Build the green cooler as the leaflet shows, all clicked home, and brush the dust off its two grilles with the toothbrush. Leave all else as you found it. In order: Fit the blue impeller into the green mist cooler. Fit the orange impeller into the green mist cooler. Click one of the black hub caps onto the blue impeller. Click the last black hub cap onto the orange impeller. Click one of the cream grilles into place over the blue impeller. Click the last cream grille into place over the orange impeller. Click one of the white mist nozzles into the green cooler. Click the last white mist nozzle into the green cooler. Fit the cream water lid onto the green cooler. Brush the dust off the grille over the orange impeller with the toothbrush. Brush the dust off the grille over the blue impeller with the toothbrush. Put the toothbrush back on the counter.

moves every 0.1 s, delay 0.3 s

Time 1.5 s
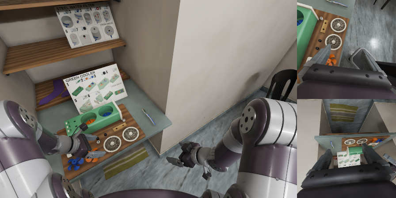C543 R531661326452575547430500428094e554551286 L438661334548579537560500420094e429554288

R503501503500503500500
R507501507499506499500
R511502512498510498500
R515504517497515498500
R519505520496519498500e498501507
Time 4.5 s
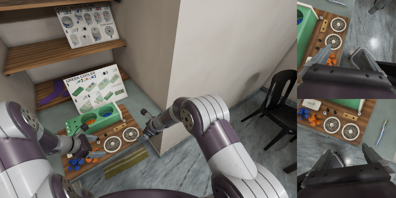C543 R489666360451583528549499587094e531564303 L438663334548580536560500420094e430554288

hold
hold
hold
hold
hold
R501499498
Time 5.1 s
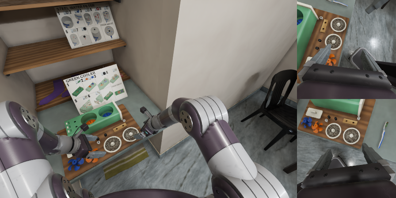C543 R488665360449581530551500586094e531564303 L438663334548580536560500420094e429554288

hold
hold
R501499499
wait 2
R501504499e500504500 L501504499e500505500
R501511499e500512500 L501511499e500513500
R501518499e500518500 L501517499e500519500
R501518499e500520499 L500518499e500520499
R501514499e500515499 L500514499e500516499
L501506499
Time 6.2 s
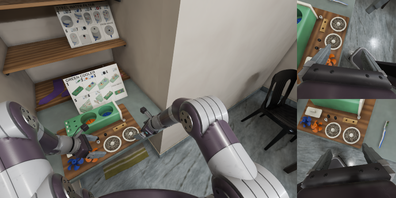C543 R488666360449581530551500586094e531564303 L438663334548580536560500420094e429555288

hold
hold
hold
hold
B502500503
